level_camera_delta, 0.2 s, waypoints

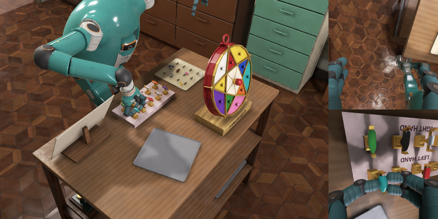R -104 1038 1097, 18 96 23, 59 -29 75, 10, tips 0 -14 128, 12 13 130, -12 12 130. L 210 880 1766, 1 100 -1, -50 0 -87, 126, tips 0 75 145, 12 -74 147, -12 -74 147. Base. Camera 1090, 1 68 73, 100 -2 0

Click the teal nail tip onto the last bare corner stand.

R501501502503501498497t500501501i500499499m500498499 L500500500
